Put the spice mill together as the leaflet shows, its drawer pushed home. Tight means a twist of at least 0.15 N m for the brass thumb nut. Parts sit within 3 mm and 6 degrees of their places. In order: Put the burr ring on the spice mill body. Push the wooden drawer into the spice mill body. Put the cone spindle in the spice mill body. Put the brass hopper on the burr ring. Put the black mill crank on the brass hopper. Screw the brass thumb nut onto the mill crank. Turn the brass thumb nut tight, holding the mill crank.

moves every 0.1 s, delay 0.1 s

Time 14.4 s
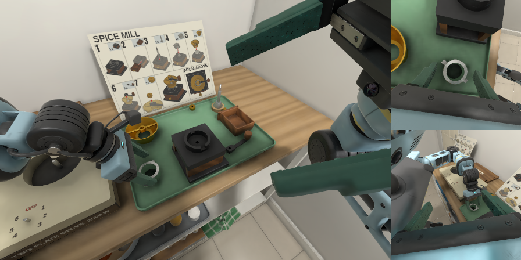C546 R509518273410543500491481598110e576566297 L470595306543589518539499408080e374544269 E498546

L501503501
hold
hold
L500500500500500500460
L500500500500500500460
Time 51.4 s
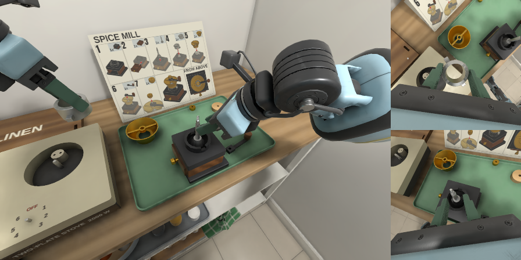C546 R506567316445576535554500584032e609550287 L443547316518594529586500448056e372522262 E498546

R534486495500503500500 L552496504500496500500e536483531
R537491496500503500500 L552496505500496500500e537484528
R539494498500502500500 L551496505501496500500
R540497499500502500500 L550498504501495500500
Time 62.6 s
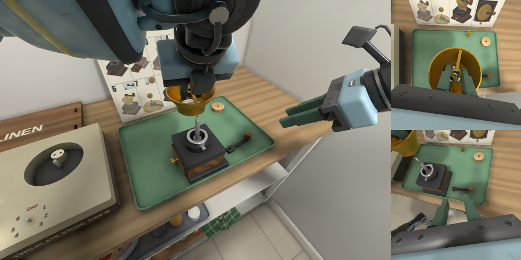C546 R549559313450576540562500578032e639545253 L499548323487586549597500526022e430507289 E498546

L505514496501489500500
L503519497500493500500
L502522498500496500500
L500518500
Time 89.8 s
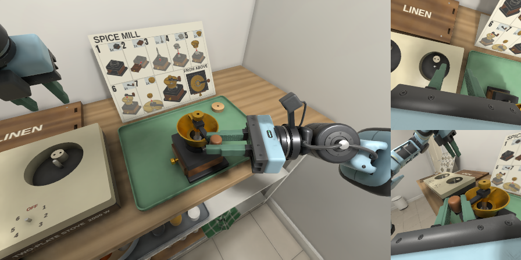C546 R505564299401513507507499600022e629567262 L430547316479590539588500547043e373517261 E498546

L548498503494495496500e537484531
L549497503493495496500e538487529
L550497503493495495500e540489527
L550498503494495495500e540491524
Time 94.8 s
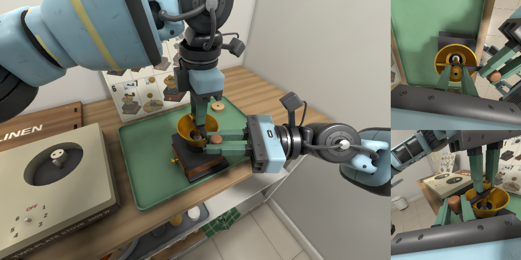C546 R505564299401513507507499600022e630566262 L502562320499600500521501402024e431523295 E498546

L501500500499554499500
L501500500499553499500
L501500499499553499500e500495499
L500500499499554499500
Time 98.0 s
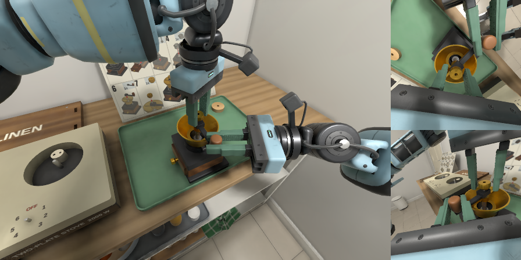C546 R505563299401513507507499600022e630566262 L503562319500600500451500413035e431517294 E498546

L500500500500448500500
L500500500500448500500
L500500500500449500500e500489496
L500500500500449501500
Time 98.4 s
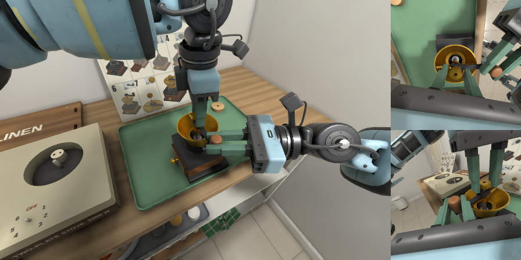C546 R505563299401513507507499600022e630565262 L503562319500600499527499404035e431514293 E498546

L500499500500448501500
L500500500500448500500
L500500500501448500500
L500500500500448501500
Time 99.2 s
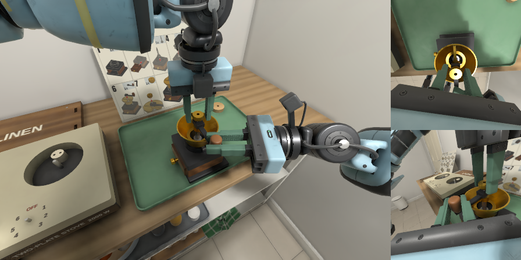C546 R505564299401513507507499600022e630566263 L503562320500600500596500527035e432505289 E498546

L500500500500449501500
L500500500500449501500e506485492
L500500500500448500500
L500500500500452500500
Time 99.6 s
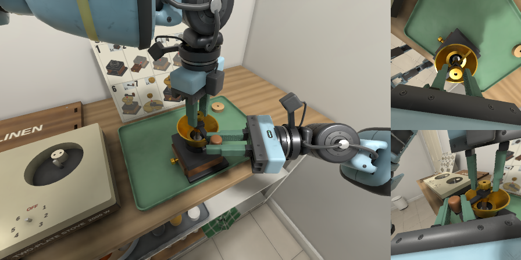C546 R505564299401513507507499600022e630566262 L503562320500600500549500587035e434500286 E498546

L500500500500470500500
hold
L500500500500499500500
L500501500500500500479
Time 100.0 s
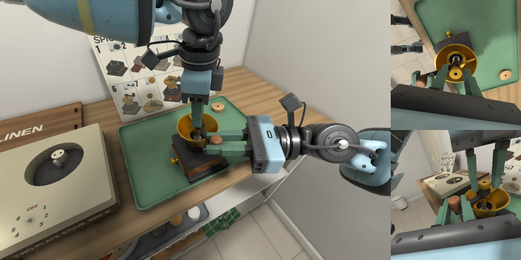C546 R505564299401513507507499600022e630566262 L503562320500600500515500599035e435496284 E498546

L500500500
hold
hold
L500500500500504500500
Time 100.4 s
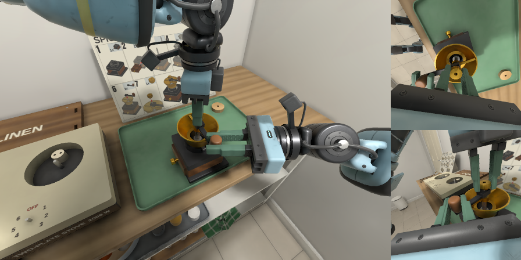C546 R505564299401513507507499600022e630566262 L503562320500600500514500599024e435497284 E498546

L500500500500522500500
L500500500500542500500
L500500500500550500500
L500500500500551500500
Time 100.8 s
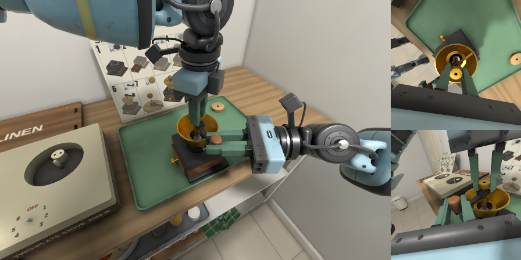C546 R505564299401513507507499600022e630566262 L503563320500600500554500584024e434499285 E498546

L500500500499552499500
L500499500499552499500e496510505
L500499500500552499500
L501499500500552499500
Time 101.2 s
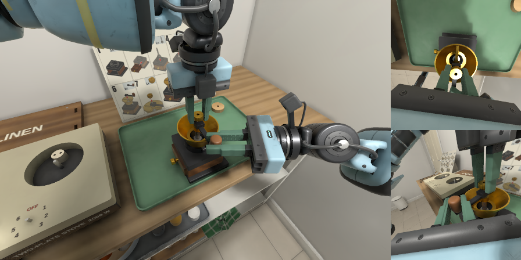C546 R505564299401513507507499600022e630566262 L502562320500600500598500521024e432504288 E498546

L501499500500552499500
L501499500500552499500
L501499500500552499500
L501499500499552499500e498509503
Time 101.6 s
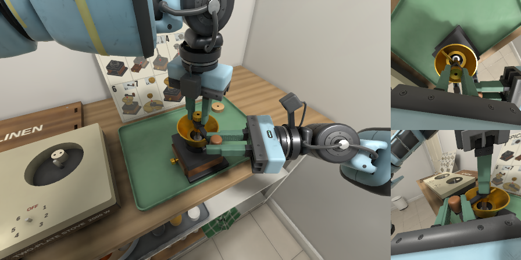C546 R505564299401513507507499600022e630566262 L502563320499600500584501445024e432510291 E498546

L501499500499552499500
L501499500499552499500
L500499500499552499500
L500499500499552499500
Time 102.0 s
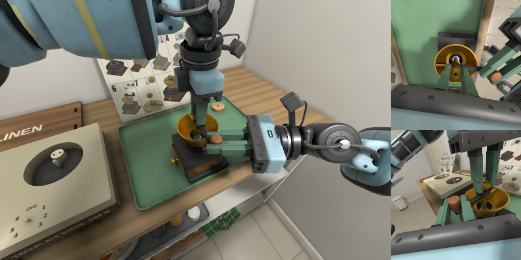C546 R505563299401513507507499600022e630565262 L503562320499600500520501402024e431513292 E498546

L500499499499552499500e498506502
L501499499499552499500
L501499500499552499500
L500499500499552499500
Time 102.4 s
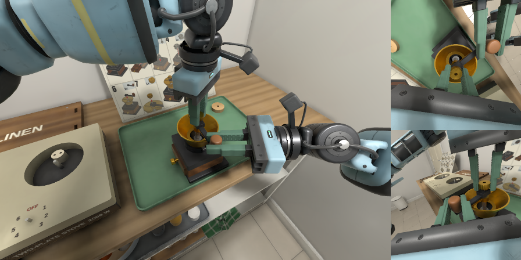C546 R505564299401513507507499600022e630566262 L503563320500600500445500417024e431517294 E498546

L500499500500552499500
L500499499500552500500
L501499500500552500500
L501499500500552500500e501504501
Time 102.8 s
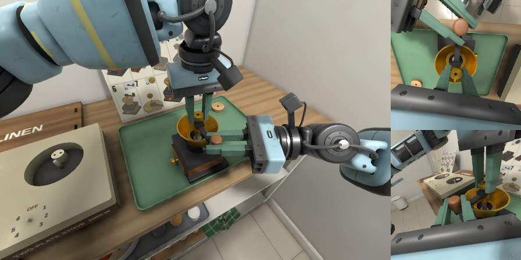C546 R505564299401513507507499600022e630566262 L502563320500600500402500481024e431521295 E498546

L500499500499552499500
L500499500499552499500
L500499500500552499500
L501499500500549499500
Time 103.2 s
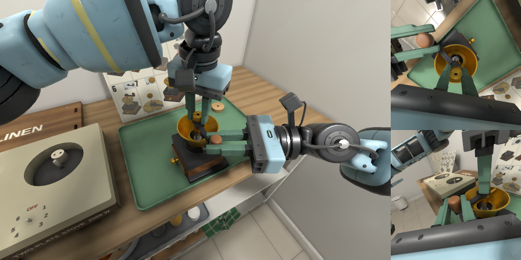C546 R505564299401513507507499600022e630566262 L502563320500600500417500556024e431524295 E498546

L501498500500530499500
L501498500500510499500
hold
hold
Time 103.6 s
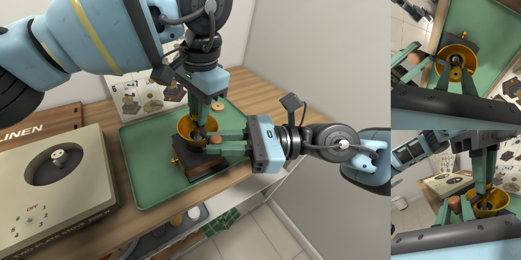C546 R505564299401513507507499600022e630566262 L503563320500600500443500582024e432526296 E498546

L500499500499500500511
hold
hold
hold
L500501499500489500500
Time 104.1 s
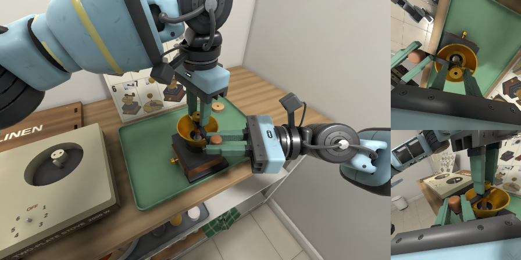C546 R505564299401513507507499600022e630566262 L502562320500600500443500582035e432526296 E498546

L500500500500468500500e497494498
L500500500500453500500
L500500500500449500500
L500500500500448500500
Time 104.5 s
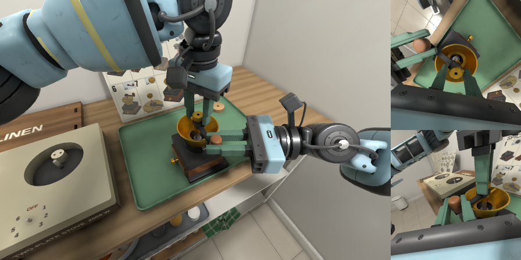C546 R505564299401513507507499600022e630566262 L503562320500600500414500552035e431524295 E498546

L500500500500448500500
L500500500500448500500e500491498
L500500500500448500500
L500500500500448501500
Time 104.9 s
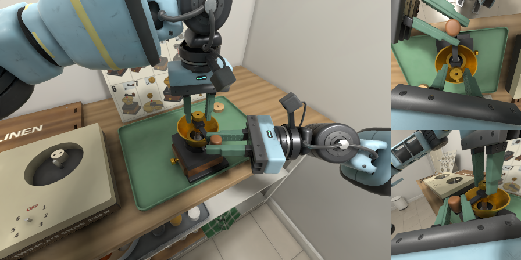C546 R505564299401513507507499600022e630566262 L503562320500600500403500476035e431521295 E498546

L500500500500449500500
L500500500500449500500
L499500500500448500500e500490497
L500500500500448500500
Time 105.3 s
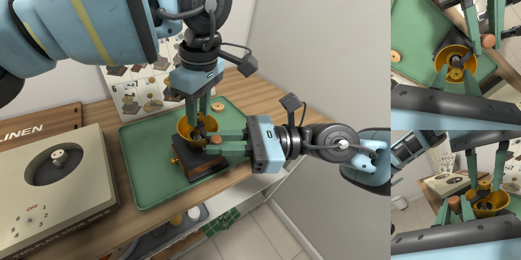C546 R505564299401513507507499600022e630566262 L503562320500600500448500415035e431518294 E498546

L500500500500449501500
L500500500500448501500
L500500500500448500500
L500500500500448500500
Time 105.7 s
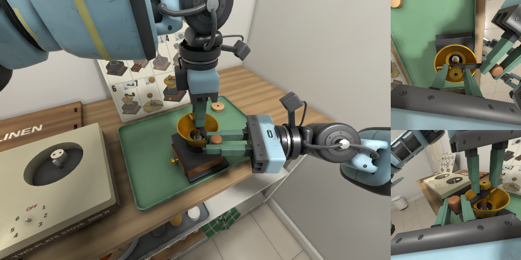C546 R505563299401513507507499600022e630566262 L503562320500600500524500403035e431514293 E498546

L500499500500449500500e501487495
L500500499500449501500
L500500500500448501500
L500500500500448500500
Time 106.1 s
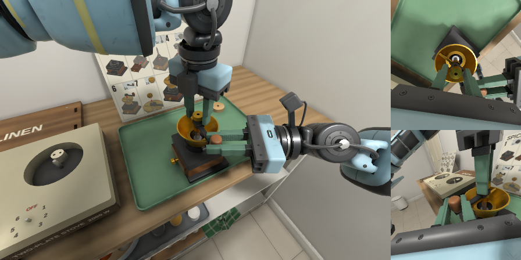C546 R505564299401513507507499600022e630566262 L503562319500600500585500448035e431509291 E498546

L500500500501448500500
L500500500500449501500
L500500500500449500500e504487494
L500500500500448500500
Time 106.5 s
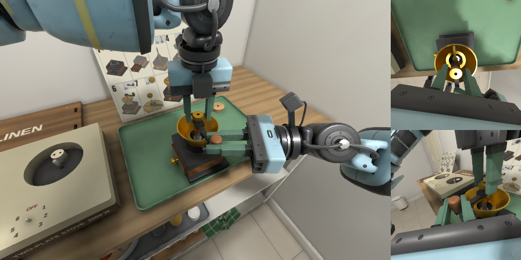C546 R505564299401513507507499600022e630566262 L503562319500600500597500524035e432505289 E498546

L500500500500448501500
L500500500500449501500
L500500500500449500500
L500500500500460500500
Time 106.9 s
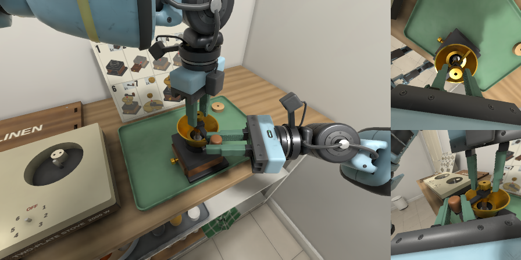C546 R505564299401513507507499600022e630566262 L503562320500600500552500586035e434500286 E498546

L500499500500481500500
L500500500500495500500
hold
L500500500500500500479
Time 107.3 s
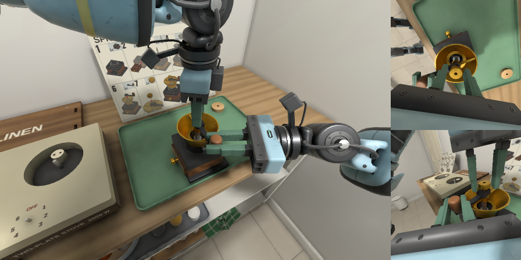C546 R505564299401513507507499600022e630566262 L503562320500600500517500598035e435497284 E498546

hold
hold
hold
L500500500500512500500
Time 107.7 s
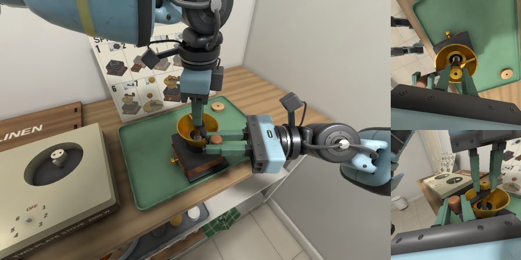C546 R505564299401513507507499600022e630566262 L503562320500600500517500599024e435497284 E498546

L500500500500533500500
L500500500500547500500e496509505
L500500500500551500500
L500500500500552499500
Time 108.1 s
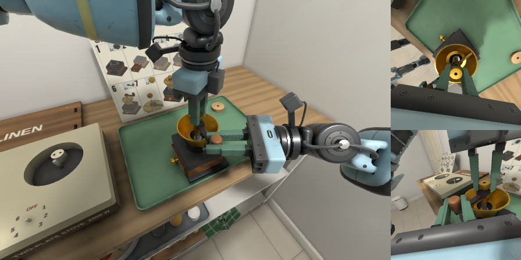C546 R505564299401513507507499600022e630566262 L503562319500600500556500583024e434500286 E498546

L500500500500552499500
L500500500500552499500
L501499500500552499500
L501499500500552499500e498508504
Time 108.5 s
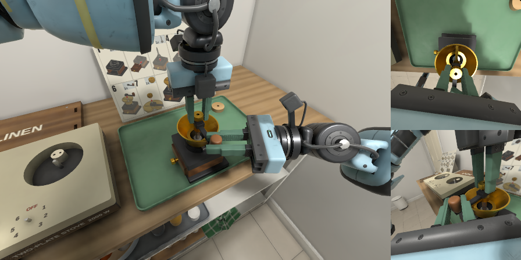C546 R505563299401513507507499600022e630565262 L502562319500600500598500518024e432506289 E498546

L501499500499551499500
L501499500499551499500
L501499500499552499500
L501499500500552499500
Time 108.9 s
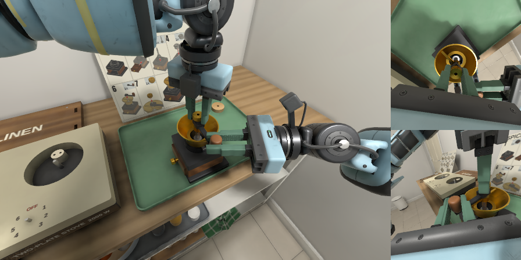C546 R505564299401513507507499600022e630566262 L502562320499600500583501444024e431510291 E498546

L501499500500552499500
L500499500499552499500
L500499500499551499500e497507502
L500499500499551499500
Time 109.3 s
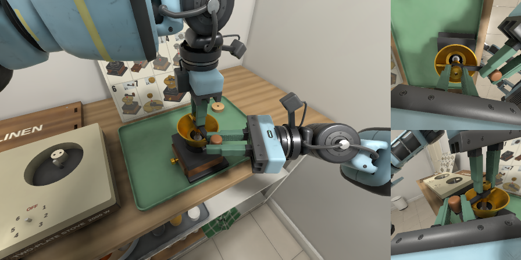C546 R505564299401513507507499600022e630566262 L503562320499600500518501402024e431515293 E498546

L501499499499552499500
L501499499499552499500
L500499500499552499500
L500499500500552500500e500504501
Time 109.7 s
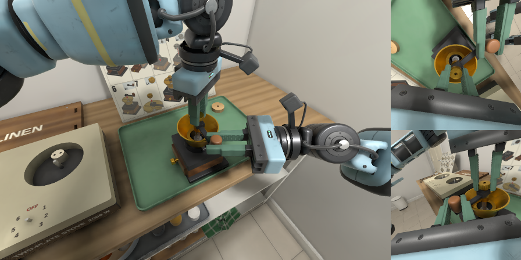C546 R505564299401513507507499600022e630566262 L503563320500600500444500417024e431519294 E498546

L500499500500552500500
L500499500500552500500
L500499500500552499500
L501499500500551499500
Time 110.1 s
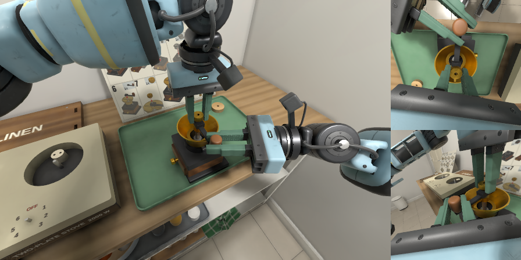C546 R505564299401513507507499600022e630566262 L502562320500600500402500482024e431521295 E498546

L501499500500551499500
L501499500500552499500
L501499500499552499500
L501499500499540499500e499502500
